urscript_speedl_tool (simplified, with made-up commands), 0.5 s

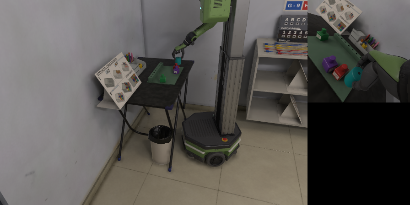R 171 820 2046, -10 99 0, -99 -10 -1, 43, tips 15 18 124, 24 75 125, 6 75 125, -10 42 56. Base. Camera 1628, -3 53 85, 100 6 0

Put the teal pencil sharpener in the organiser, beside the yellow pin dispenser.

speedl(in_tool([-0.072, 0.166, 0.007, -0.04, -0.19, 0.26]), a=5)
rq_move(180)
set_thumb([0.000, 0.000, 0.000])
set_index([0.000, 0.000, 0.000])
set_middle([0.000, 0.000, 0.000])
set_ring([-0.001, 0.002, -0.001])
set_base([0.000, 0.000, 0.000])
